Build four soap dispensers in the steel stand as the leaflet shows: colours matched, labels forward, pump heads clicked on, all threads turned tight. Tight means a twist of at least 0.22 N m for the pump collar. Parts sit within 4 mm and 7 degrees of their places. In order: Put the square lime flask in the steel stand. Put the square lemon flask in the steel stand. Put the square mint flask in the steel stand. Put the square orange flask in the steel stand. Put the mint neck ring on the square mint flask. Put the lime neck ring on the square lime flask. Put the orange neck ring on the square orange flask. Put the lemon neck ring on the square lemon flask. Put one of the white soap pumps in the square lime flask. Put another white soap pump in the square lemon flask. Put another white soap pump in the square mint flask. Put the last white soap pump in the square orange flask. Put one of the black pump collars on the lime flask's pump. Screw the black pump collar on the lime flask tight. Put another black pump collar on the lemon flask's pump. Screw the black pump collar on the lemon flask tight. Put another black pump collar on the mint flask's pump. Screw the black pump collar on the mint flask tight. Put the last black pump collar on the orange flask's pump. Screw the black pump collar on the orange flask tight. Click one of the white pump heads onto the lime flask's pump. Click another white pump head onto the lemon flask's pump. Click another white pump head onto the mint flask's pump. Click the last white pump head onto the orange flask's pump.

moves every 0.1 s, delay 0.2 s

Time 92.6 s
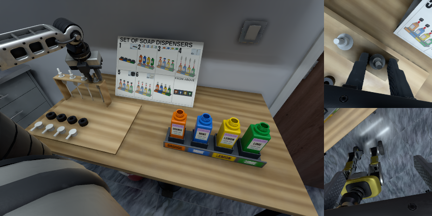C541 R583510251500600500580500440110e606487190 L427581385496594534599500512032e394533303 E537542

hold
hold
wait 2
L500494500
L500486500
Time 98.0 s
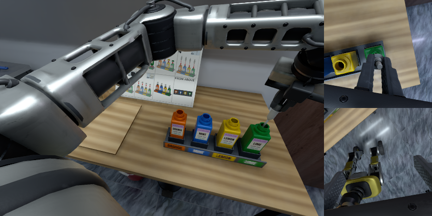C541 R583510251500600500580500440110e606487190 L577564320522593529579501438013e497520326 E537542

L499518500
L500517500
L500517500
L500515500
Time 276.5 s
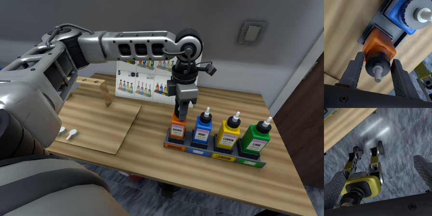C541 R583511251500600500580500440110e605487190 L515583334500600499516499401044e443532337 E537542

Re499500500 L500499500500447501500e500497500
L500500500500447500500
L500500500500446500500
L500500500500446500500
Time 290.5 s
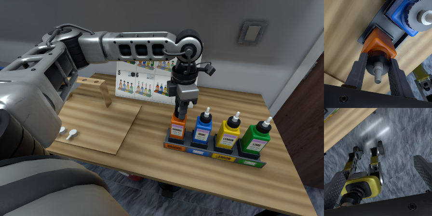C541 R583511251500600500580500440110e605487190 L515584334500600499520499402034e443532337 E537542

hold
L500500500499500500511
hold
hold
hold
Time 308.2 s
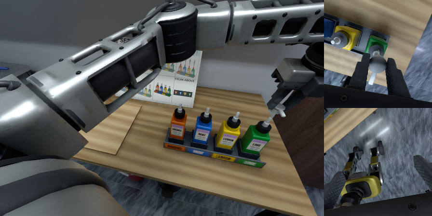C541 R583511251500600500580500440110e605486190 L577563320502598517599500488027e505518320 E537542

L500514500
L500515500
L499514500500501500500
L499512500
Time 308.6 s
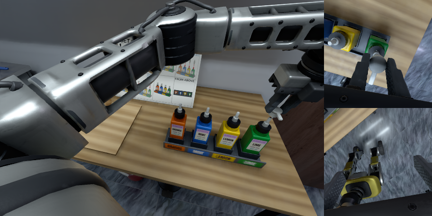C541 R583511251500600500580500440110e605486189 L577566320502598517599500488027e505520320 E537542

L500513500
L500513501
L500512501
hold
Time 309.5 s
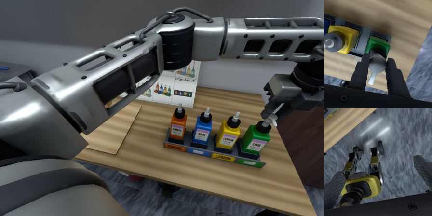C541 R583511251500600500580500440110e605486190 L577572320502598518599500487027e505523321 E537542

hold
hold
hold
L500502500
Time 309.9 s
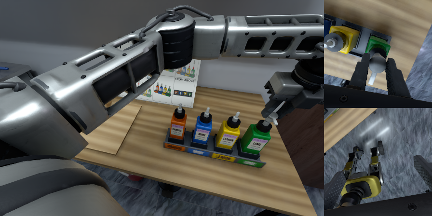C541 R583511251500600500580500440110e605486190 L577571320502598517599500487027e505522321 E537542

L500504500500500500516
hold
L500501500
hold
L500499500
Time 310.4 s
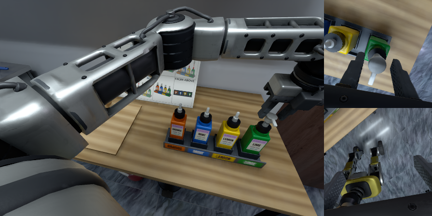C541 R583511251500600500580500440110e605486189 L577572320502598517599500487043e505523321 E537542

L500492500
L498484500
L489481501500499500500
L478482503
L464490504500499500500
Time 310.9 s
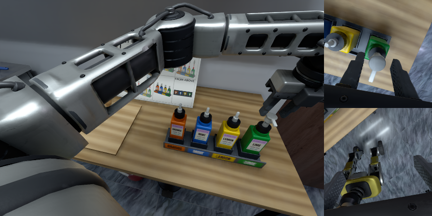C541 R583511251500600500580500440110e605486189 L577570320502598517599500487043e504521321 E537542

L453498506500498500500
L448502507499498500500
L447502506499498501500
L446503506500498501500
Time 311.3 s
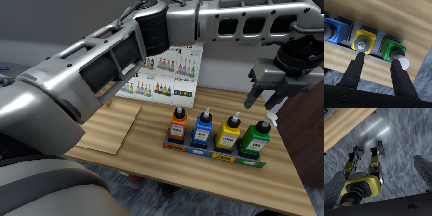C541 R583511251500600500580500440110e605486190 L565564322502598518599500489043e491519329 E537542

L446503506500498501500
L446503507499498501500
L446503507499498501500
L446503507500498500500
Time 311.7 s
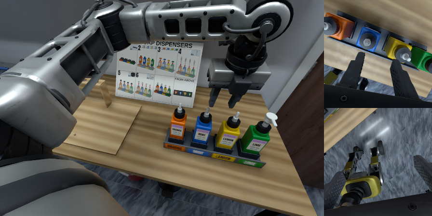C541 R583511251500600500580500440110e605486190 L538565325502598518600500492043e469520336 E537542

L446504506500498500500
L446507506
L447510506499498501500
L448513507
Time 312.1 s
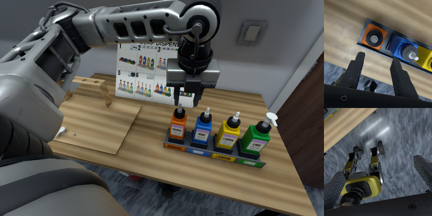C541 R583511251500600500580500440110e605486189 L517566327502598518600499495043e445523337 E537542

L448516507500498501500
L449517506500498501500
L449518506500498501500
L450519506500498500500
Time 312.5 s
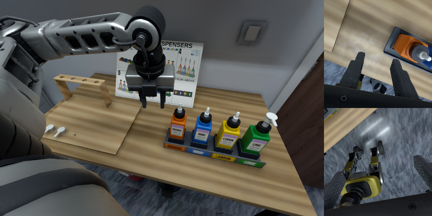C541 R583511251500600500580500440110e605486189 L491572330501598518600500498043e419528328 E537542

L450519506500498500500
L449518506
Re500499500 L449518506500498501500e468504448
L450518506e475505449
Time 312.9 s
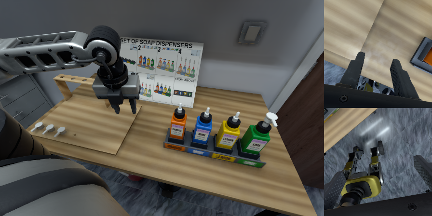C541 R583511251500600500580500440110e605486189 L468580333500598518600500501043e398532308 E537542

L450518506500498500500
L449519506500498500500
L450519506500498500500
L450518507e495500465
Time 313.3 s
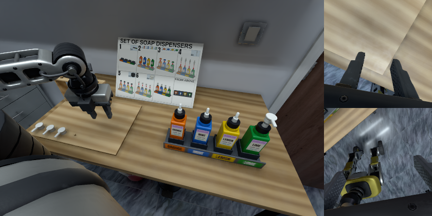C541 R583511251500600500580500440110e605486189 L446589335500598518600500503043e386533285 E537542

L450518506500498501500e495501471
L450518506e497500477
L450517506500498500500e498500482
Re501500500 L454516505500498500500e500502487
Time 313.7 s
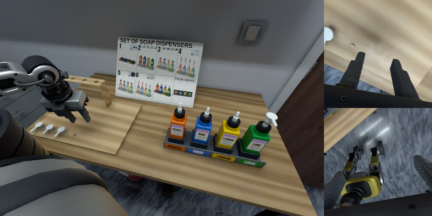C541 R583511251500600500580500440110e605486190 L423597338499598517600500506043e383532270 E537542

L461515505e500504492
L472511504
L483506502500499500500
L492502501
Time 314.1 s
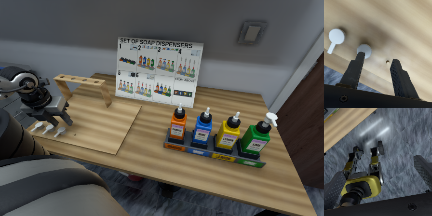C541 R583511251500600500580500440110e605487190 L403604340499599517600500508043e383534264 E537542

hold
hold
hold
L501503500
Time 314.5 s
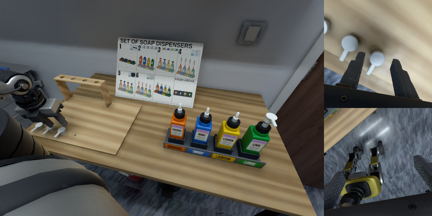C541 R583511251500600500580500440110e605487190 L398606341499599517600499509043e383534264 E537542

L501508499
L500513499
L500515500
L500513500
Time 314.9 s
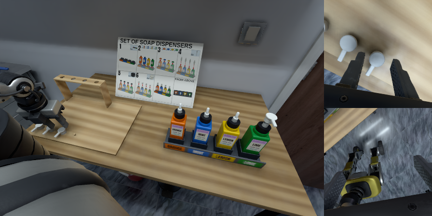C541 R583511251500600500580500440110e605487190 L399609341499599517600500509043e383534264 E537542

L500509500
L500505500
hold
hold
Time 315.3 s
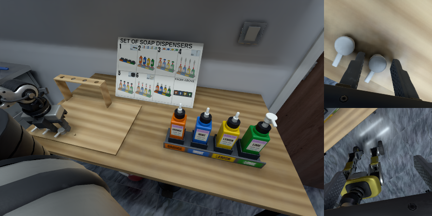C541 R583511251500600500580500440110e605487190 L399613341499599517600500509043e383534265 E537542

L500500500500500501473
hold
hold
hold
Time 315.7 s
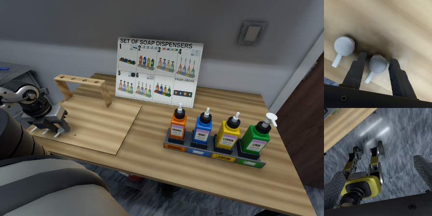C541 R583511251500600500580500440110e605487190 L399614341498598517600500509027e383534266 E537542

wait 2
L500494500e500502497
L501487500
L507479499
L516473498
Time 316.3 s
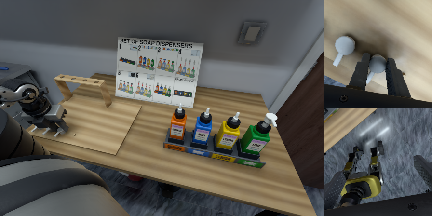C541 R583511251500600500580500440110e605487189 L399612341498598517600500509027e383535265 E537542

L529475497500500500500e500498501
L541479496e500500507
L547481496e500499514
L548483496e501499520
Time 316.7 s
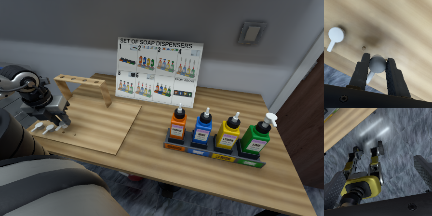C541 R583511251500600500580500440110e605487190 L408601340498598518600500509027e383533264 E537542

L549483495e501501523
L549482495e504501530
L549483495e506501535
L549483495e508501539
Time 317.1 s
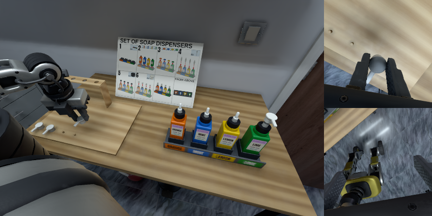C541 R583511251500600500580500440110e605487190 L430593338498598518600501509027e384533272 E537542

L548483496e514501544
L548483495
L549482495
L549482495
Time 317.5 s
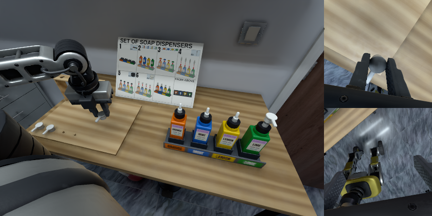C541 R583511251500600500580500440110e605487190 L451585336498598517600500509027e388533290 E537542

L549483496
L549483496
L549483495
L548482495
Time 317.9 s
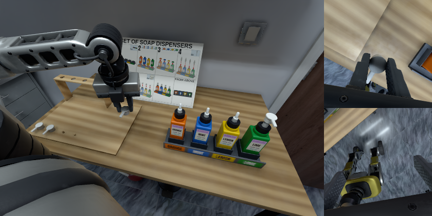C541 R583511251500600500580500440110e605487190 L470579334498598517600500509027e401532312 E537542

L548482495e550488531
L549483495e551487526
L550485495e553488521
L551488495e554489516
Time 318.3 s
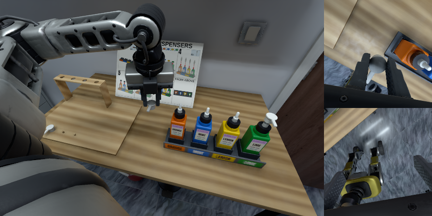C541 R583511251500600500580500440110e605486190 L495569331498598517600501509027e422527329 E537542

L551491495e552491511
L551494495e552492506
L551497495
L551499495501500499500
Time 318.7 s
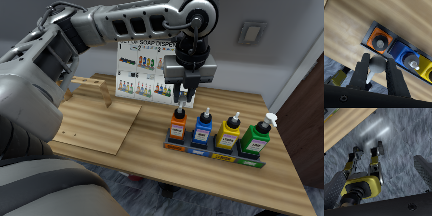C541 R583511251500600500580500440110e605487190 L515565329498599517600501509027e447523337 E537542

L552500495
L551500495
L546500496
L539500497
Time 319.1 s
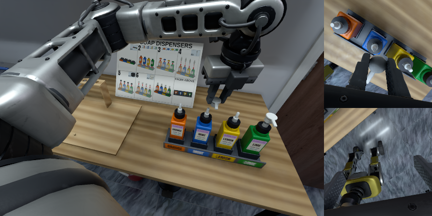C541 R583511251500600500580500440110e605487190 L540564327498598517600501509027e470520336 E537542

L528500498
L517500499
L507500500
hold
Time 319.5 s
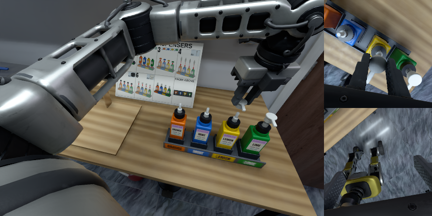C541 R583511251500600500580500440110e605487190 L556564325498598517600500509027e486520332 E537542

hold
hold
L500506500
L499512500
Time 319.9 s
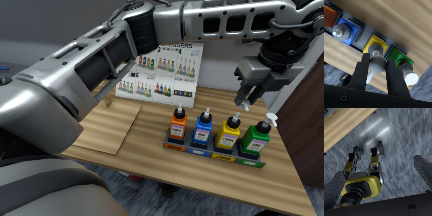C541 R583511251500600500580500440110e605487190 L557564325499598517600500509027e488520331 E537542

L499515501
L499515501501501500500
L500513500
L500512500
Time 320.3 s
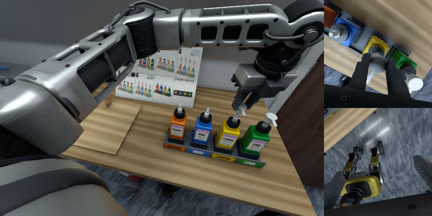C541 R583511251500600500580500440110e605487190 L556569326499598518600500509027e487522331 E537542

L500513500
L500513500
L500513500
L500508501
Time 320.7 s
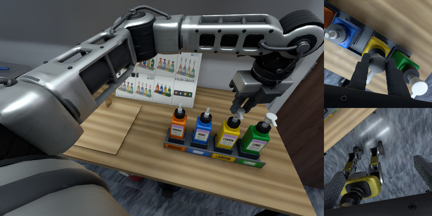C541 R583511251500600500580500440110e605487190 L557572326499598519600499508027e487524332 E537542

L500505501
L500502501
L500499500
L500496500
hold
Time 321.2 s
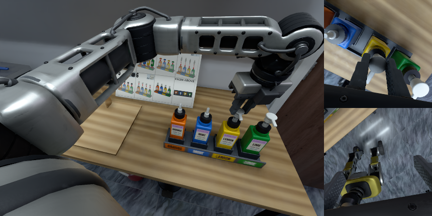C541 R583511251500600500580500440110e605487190 L556573326499598519600499508027e487524332 E537542

hold
L500499500
hold
hold
L500502500
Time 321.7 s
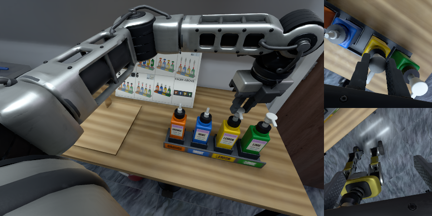C541 R583511251500600500580500440110e605487190 L556571325499598518600500508027e487523332 E537542

L500504500500500500516
L500504500
hold
hold
L500498500
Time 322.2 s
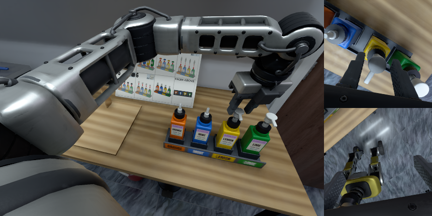C541 R583511251500600500580500440110e605486190 L556572325499598518600500508042e487524332 E537542

L499492500
L498485500
L490481501
L480482502500499500500
